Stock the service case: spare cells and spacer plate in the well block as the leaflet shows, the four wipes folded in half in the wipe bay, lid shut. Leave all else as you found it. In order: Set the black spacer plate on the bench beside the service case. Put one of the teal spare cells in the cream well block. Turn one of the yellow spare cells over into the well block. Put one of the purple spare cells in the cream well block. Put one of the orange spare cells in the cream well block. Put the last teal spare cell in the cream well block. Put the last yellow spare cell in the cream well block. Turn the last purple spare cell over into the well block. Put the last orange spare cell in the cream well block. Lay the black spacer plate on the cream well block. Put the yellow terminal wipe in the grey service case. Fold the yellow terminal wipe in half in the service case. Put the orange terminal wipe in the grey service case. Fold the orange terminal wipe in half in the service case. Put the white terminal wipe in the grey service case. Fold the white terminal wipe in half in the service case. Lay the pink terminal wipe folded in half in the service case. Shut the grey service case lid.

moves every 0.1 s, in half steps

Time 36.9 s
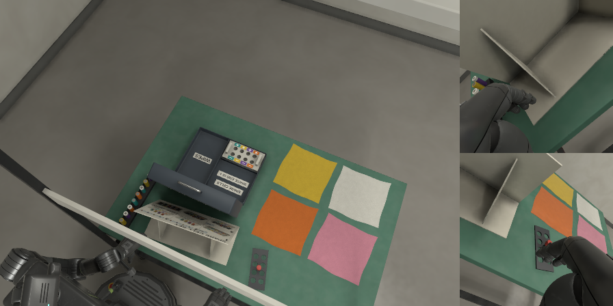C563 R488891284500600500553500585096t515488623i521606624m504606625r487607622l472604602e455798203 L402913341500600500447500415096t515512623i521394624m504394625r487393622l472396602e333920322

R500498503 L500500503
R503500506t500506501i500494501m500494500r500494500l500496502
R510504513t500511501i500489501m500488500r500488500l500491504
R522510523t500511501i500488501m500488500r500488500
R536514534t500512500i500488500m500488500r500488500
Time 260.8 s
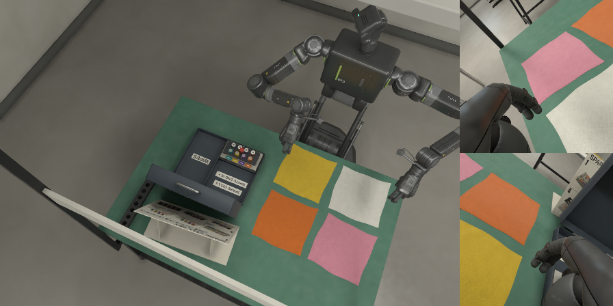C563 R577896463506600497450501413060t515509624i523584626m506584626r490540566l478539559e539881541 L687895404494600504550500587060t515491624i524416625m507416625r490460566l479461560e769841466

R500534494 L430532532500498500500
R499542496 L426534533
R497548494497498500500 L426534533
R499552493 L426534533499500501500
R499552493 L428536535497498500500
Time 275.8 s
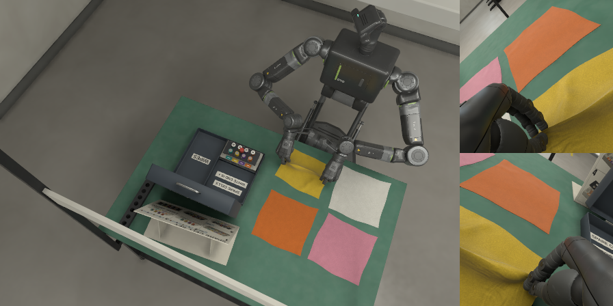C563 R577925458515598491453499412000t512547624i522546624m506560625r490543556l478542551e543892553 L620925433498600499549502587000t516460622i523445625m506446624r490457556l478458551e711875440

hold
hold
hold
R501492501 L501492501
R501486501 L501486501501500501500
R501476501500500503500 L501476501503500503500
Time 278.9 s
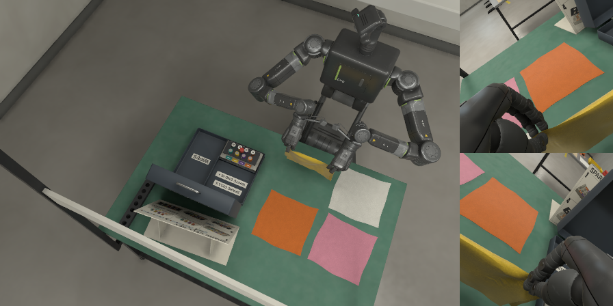C563 R577890458499600499453499412000t512547624i522546624m506560625r490543556l478542551e541877533 L620890433486599506549502587000t516460622i523445625m506446624r490457556l478458551e715860435

hold
hold
hold
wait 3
B500499500
B500495500
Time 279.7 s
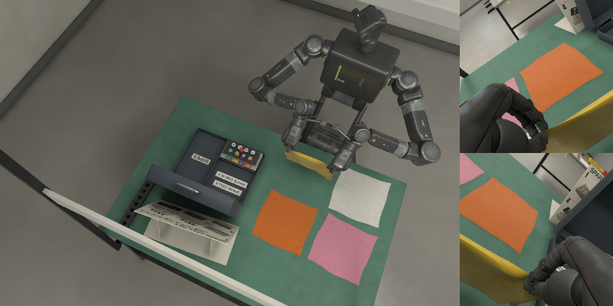C563 R577890458499600499453499412000t512547624i522546624m506560625r490543556l478542551e541877533 L620890433486599506549502587000t516460622i523445625m506446624r490457556l478458551e715860435

B500489500
L497498503 B500484500
R494498506 B500479500
B500474500
B499469500
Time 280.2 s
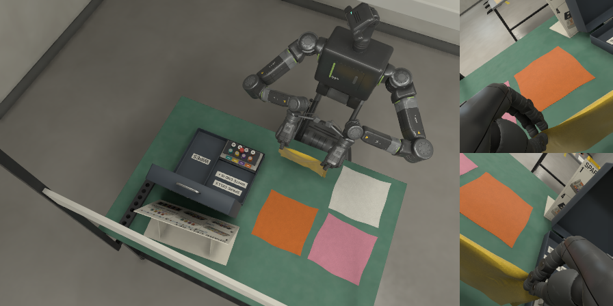C563 R568890463499600499453499412000t512547624i522546624m506560625r490543556l478542551e532877538 L612890438486599506549502587000t516460622i523445625m506446624r490457556l478458551e706861440

B499465500
B500461500
B500457500
B499453500
B499449499
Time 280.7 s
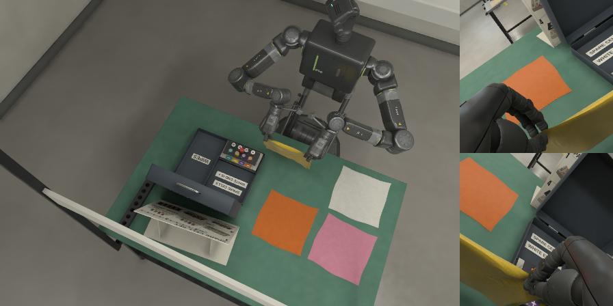C563 R552890472499600499453499412000t512547624i522546624m506560625r490543556l478542551e513877549 L595890448486599506549502587000t516460622i523445625m506446624r490457556l478458551e687861451

B500445499
B500442500
B499439500
B499437500
B500435500
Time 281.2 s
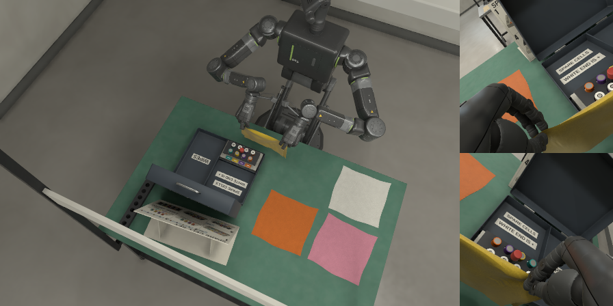C563 R524890489499600499453499412000t512547624i522546624m506560625r490543556l478542551e485877566 L567890464486599506549502587000t516460622i523445625m506446624r490457556l478458551e659861468

B500434500
B499432500
B499430500
B499430499
B499431499
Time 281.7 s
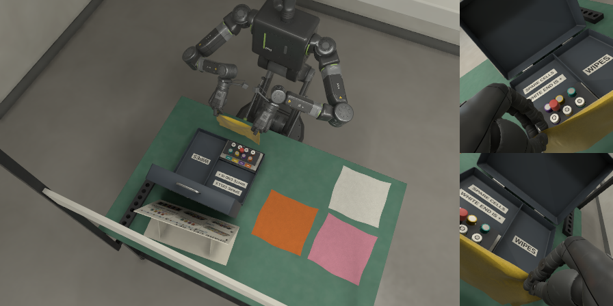C563 R488890510499600499453499412000t512547624i522546624m506560625r490543556l478542551e452877585 L531890485486599506549502587000t516460622i523445625m506446624r490457556l478458551e626861487

B499430500
B500430500
B500432500
B499433500
B499434500
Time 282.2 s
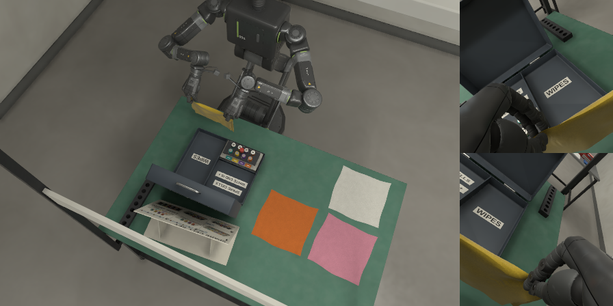C563 R455890529499600499453499412000t512547624i522546624m506560625r490543556l478542551e419877604 L498890504486599506549501587000t516460622i523445625m506446624r490457556l478458551e593861506

B500438500
B500439500
B499442499
B499445499
B499449500
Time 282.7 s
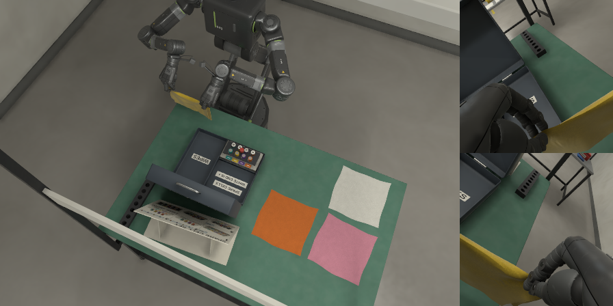C563 R426890546500600499453499412000t512547624i522546624m506560625r490543556l478542551e391877621 L469890521486599506549502587000t516460622i523445625m506446624r490457556l478458551e565861523

B500453500
B500457500
B500461500
B499465500
B499469500
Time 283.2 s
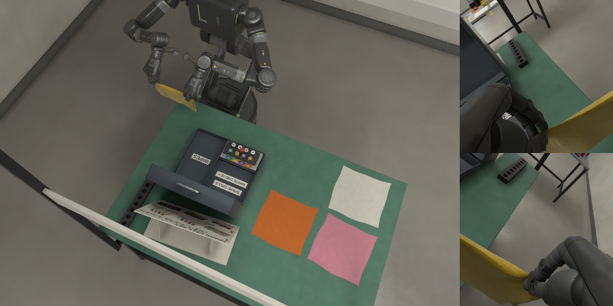C563 R406891558500600499453499412000t512547624i522546624m506560625r490543556l478542551e371877633 L449890533486599506549502587000t516460622i523445625m506446624r490457556l478458551e545861534

B500474500
B500479500
B500484500
B500489500
B500494500
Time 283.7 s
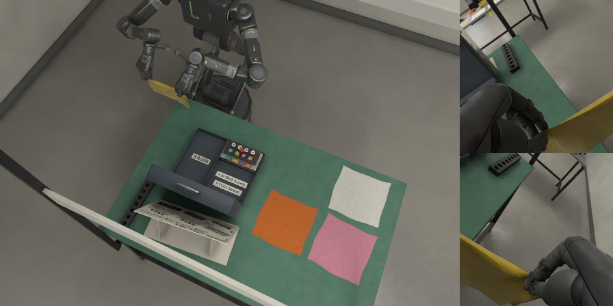C563 R397890564500600499453499412000t512547624i522546624m506560625r490543556l478542551e362877639 L440890539486599506549502587000t516460622i523445625m506446624r490457556l478458551e535861540

B500498501
B502496506
B504491514
B506485521
B508480528
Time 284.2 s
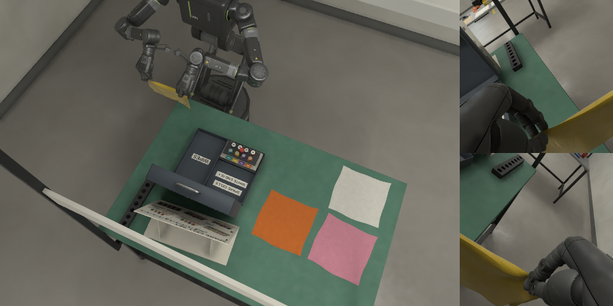C563 R398890562499600499455499411000t512547624i522546624m506560625r490543556l478542551e358877635 L441890538485599506547502588000t516460622i523445625m506446624r490457556l478458551e535861543

B510475534
B512471541
B513467547
B515463553
B517460558
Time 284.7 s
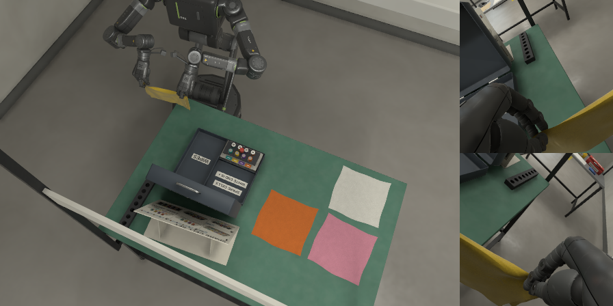C563 R395890551499600499472499404000t512547624i522546624m506560625r490543556l478542551e344877618 L442890535485599503531502595000t516460622i523445625m506446624r490457556l478458551e534861556

B520457563
B521454567
B522451571
B523448575
B524446577
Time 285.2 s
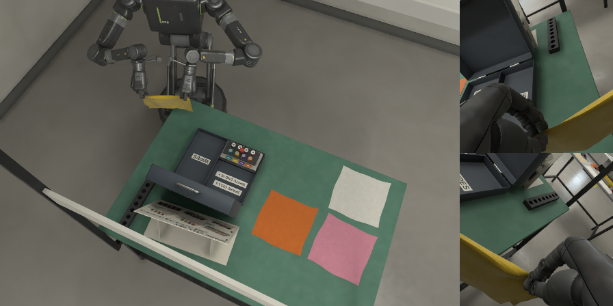C563 R395890534500600499498499400000t512547624i522546624m506560625r490543556l478542551e329877585 L445890532484599499505502600000t516460622i523445625m506446624r490457556l478458551e528861575

B525445579
B526444581
B526443583
B526443583
B526444582
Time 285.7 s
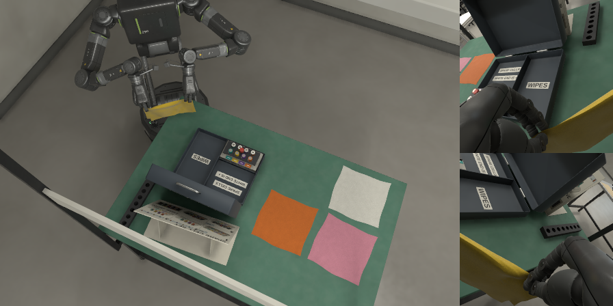C563 R400890515500600499529499404000t512547624i522546624m506560625r490543556l478542551e322877543 L448890528486599494474502597000t516460622i523445625m506446624r490457556l478458551e515861596

B526444582
B526445581
B525446578
B523448575
B522450572
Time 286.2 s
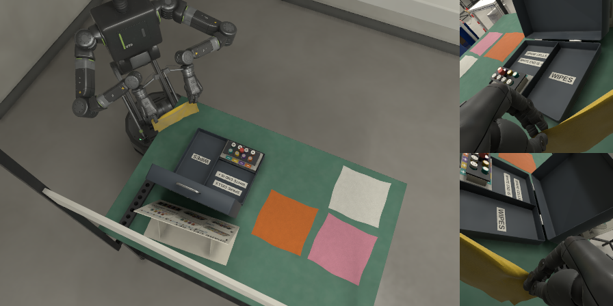C563 R411890499501600499556499417000t512547624i522546624m506560625r490543556l478542551e328877502 L453890526488599490446502584000t516460622i523445625m506446624r490457556l478458551e496861610

B521453568
B520456564
B518459560
B516462554
B514466548
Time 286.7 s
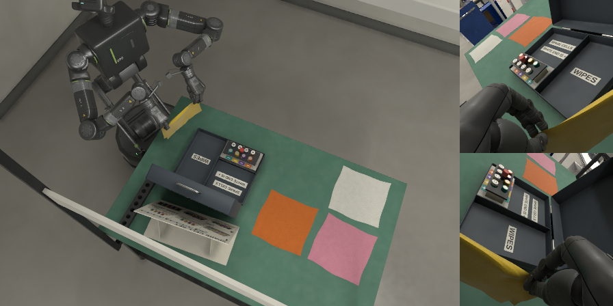C563 R423890489501600499574499433000t512547624i522546624m506560625r490543556l478542551e342877472 L458890525491599488427502569000t516460622i523445625m506446624r490457556l478458551e479861618

B512470542
B511475537
B509479530
B506484523
B504489516
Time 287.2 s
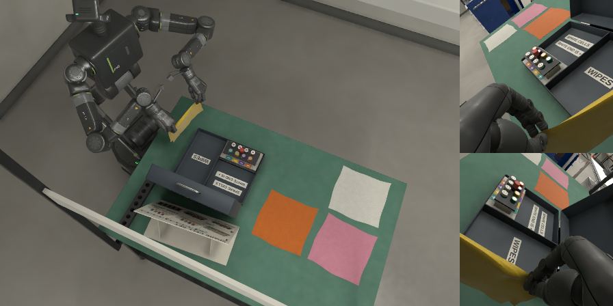C563 R431891485501600499582499443000t512547624i522546624m506560625r490543556l478542551e352877458 L460890525492599487419501559000t516460622i523445625m506446624r490457556l478458551e469861620

B502494508
hold
hold
hold
hold
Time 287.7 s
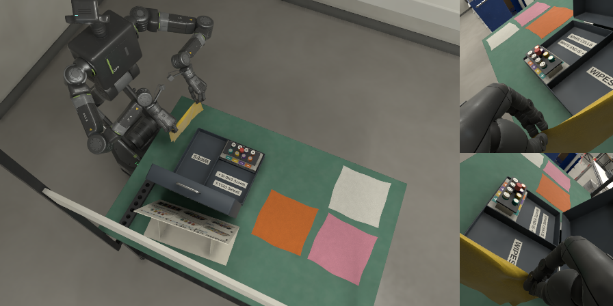C563 R432890485501600499583499445000t512547624i522546624m506560625r490543556l478542551e353877456 L461890526493599486418502557000t516460622i523445625m506446624r490457556l478458551e468861620

hold
hold
hold
hold
hold
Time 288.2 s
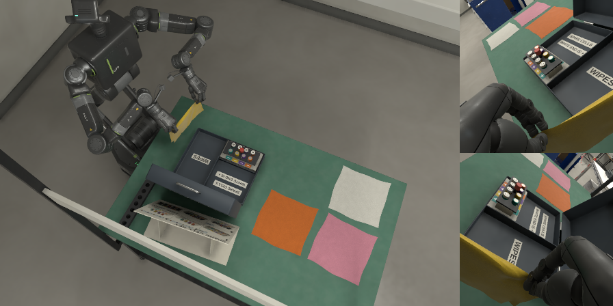C563 R432890485501600499583499445000t512547624i522546624m506560625r490543556l478542551e353877456 L461890525492599487418502557000t516460622i523445625m506446624r490457556l478458551e468861620

hold
R503498492500498500500 L501498493500498500500
R509496480 L504498484
R516496465499494499500 L507496470499494499500
R525496451499490496500 L512496458499492496500
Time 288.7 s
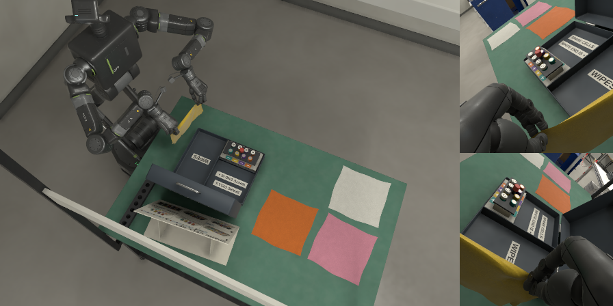C563 R434890480501600499585498447000t512547624i522546624m506560625r490543556l478542551e352876455 L462890522493599486417502555000t516460622i523445625m506446624r490457556l478458551e468861616

R530496437499490496500 L516496448499490496500
R535494427497488497500 L518494441497488497500
R539494425497488497500 L519494437497486497500
R539494425499488496500 L519494437499486496500
R539494431499488496500 L520494441499488496500
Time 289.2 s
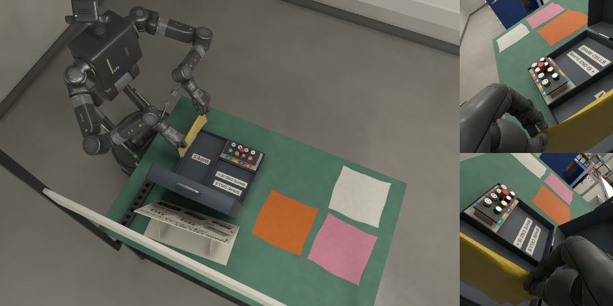C563 R444889461504600498590496456000t512547624i522546624m506560625r490543556l478542551e350872453 L468889505498599484411505546000t516460622i523445625m506446624r490457556l478458551e467861599

R539494434499490496500 L523496444497490497500e489488446
R540498444499492496500 L529498449497492497500
R541500454497496497500 L534500458497496497500
R541502462497498497500 L539504465497498497500
R543502469 L541502468
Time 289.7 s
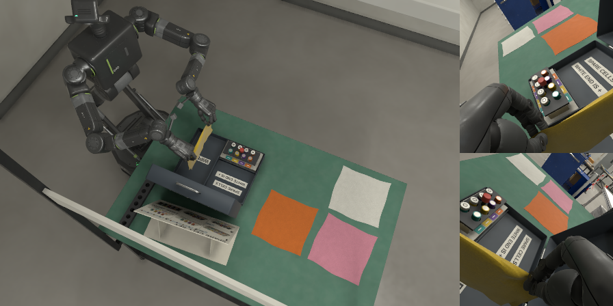C563 R456890445506600497592493462000t512547624i522546624m506560625r490543556l478542551e356869454 L476890491501599483409507540000t516460622i523445625m506446624r490457556l478458551e464859587

R541504471499500496500 L541502471499500496500
R541504471 L541504471
R536506473497500497500 L537506475497500497500
R533508479497500497500 L533508479
R527510485 L526512486
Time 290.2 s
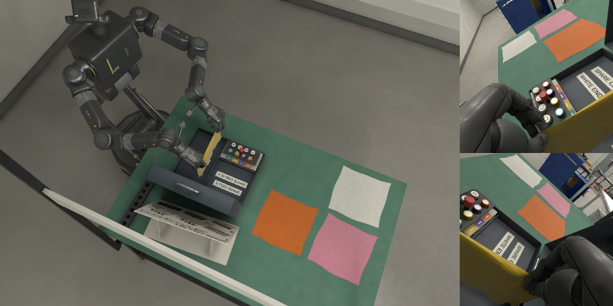C563 R467892437508600496592491463000t512547624i522546624m506560625r490543556l478542551e365866458 L487892483502598482409510540000t516460622i523445625m506446624r490457556l478458551e461858581

R521512490 L521514490
R514512494 L516512493
R510510496 L510510496e499496493
R507506499 L507508499
R506502500 L506502500
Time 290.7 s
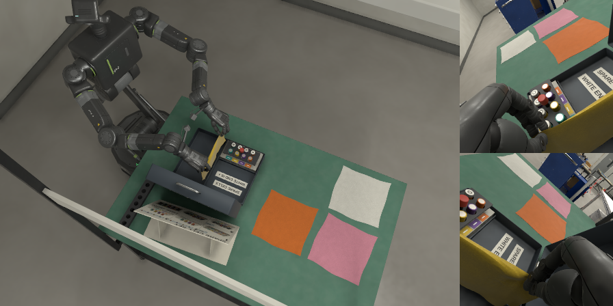C563 R471896435509600496592491463000t512547624i522546624m506560625r490543556l478542551e369866460 L492896480503598482409510540000t516460622i523445625m506446624r490457556l478458551e461858579

L501500501
hold
R497498503
hold
hold
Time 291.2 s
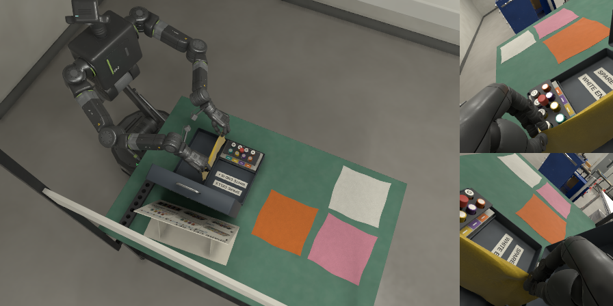C563 R472896435509600496592490463000t512547624i522546624m506560625r490543556l478542551e369866460 L492896480503598482409510540000t516460622i523445625m506446624r490457556l478458551e461858579

hold
hold
L499498504
hold
L500496503
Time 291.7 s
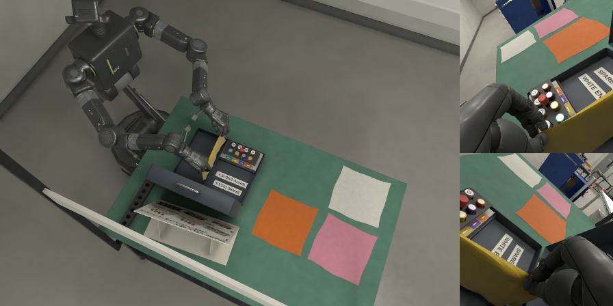C563 R472896435509600496592490463000t512547624i522546624m506560625r490543556l478542551e369866460 L492896481503598482409510540000t516460622i523445625m506446624r490457556l478458551e461859579

L500496503
hold
hold
hold
hold
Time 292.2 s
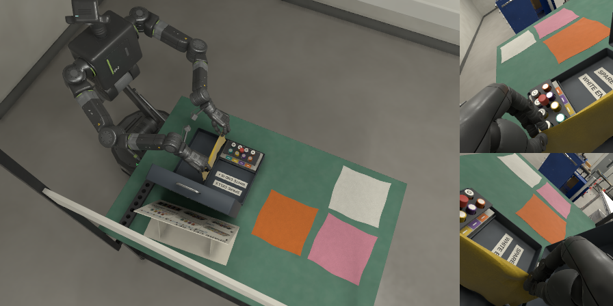C563 R472896435509600496592490463000t512547624i522546624m506560625r490543556l478542551e369866460 L492896481503598482409510540000t516460622i523445625m506446624r490457556l478458551e461858579

hold
hold
hold
R499500504 L497500503
R496502504499500499500 L496504504500500497500
R491508506 L491510506
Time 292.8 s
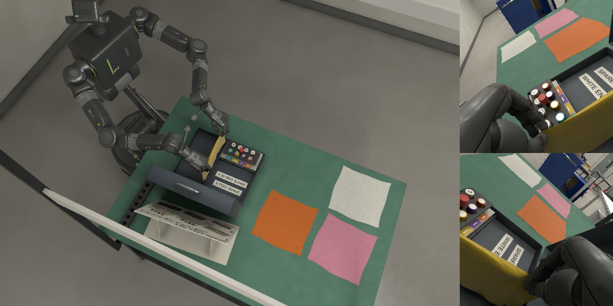C563 R471897435509599496592490463000t512547624i522546624m506560625r490543556l478542551e369867460 L492897481503598482409511540000t516460622i523445625m506446624r490457556l478458551e461859579

R486512508499500496500e482512493 L487512507497500497500
R480518511e473516490 L480516511497500497500
R474518514499500496500 L474518514499500496500
R470518515 L470520515
R467518515499500499500 L469518517499500499500
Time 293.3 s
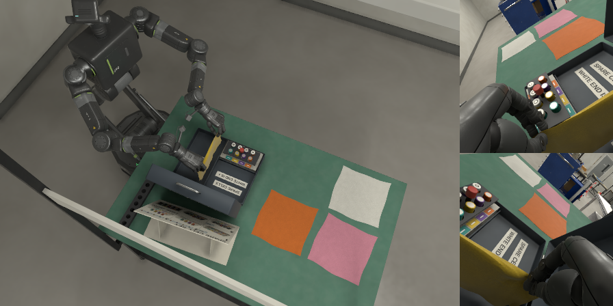C563 R465902438512599494592486463000t512547624i522546624m506560625r490543556l478542551e361872457 L486902484506598480409514540000t516460622i523445625m506446624r490457556l478458551e461863583

R469520517499500499500 L466520517499500499500
R469524517500500497500 L469524517
R470526515 L473528515
R472530514 L474530514
R474532514 L473532512
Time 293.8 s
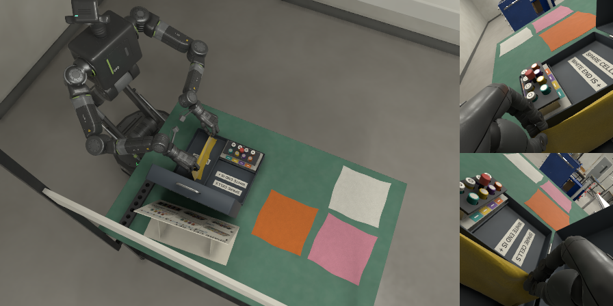C563 R458909441514599494592485463000t512547624i522546624m506560625r490543556l478542551e351878456 L478909487507598480409515539000t516460622i523445625m506446624r490457556l478458551e460869586

R476534512 L473534512499500499500
R476534512 L474534514e496516507
R476532512 L476532512
R477530514 L479532513
R480530511 L479530513
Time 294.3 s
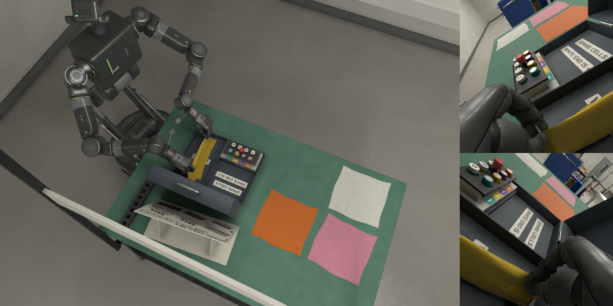C563 R451920444514599494592485463000t512547624i522546624m506560625r490543556l478542551e344883457 L471920490508598479409516539000t516460622i523445625m506446624r490457556l478458551e459874589

R482528510 L482526510
R482526510 L483526511
R482524510 L482526510
R483524511 L483526511
R484524510 L484522510
